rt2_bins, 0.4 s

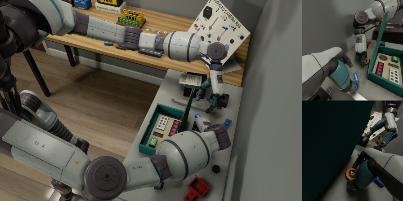R 711 152 22, -20 -2 -98, -10 100 0, 28, tips 22 24 153, 22 90 155, 9 55 79. L 723 298 97, -33 -29 -90, -67 74 1, 39, tips 22 -17 153, 21 -99 155, 9 -54 93. Base. Camera 675 -461 1008, -17 61 -78, 96 27 0

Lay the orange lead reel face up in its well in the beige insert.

0 130 122 161 128 128 128 228 128 128 128 128 128 128 128 128 128 128 128 128 128 128 128 171 128 128 128 128 128 128 128 128 128 128 128 128
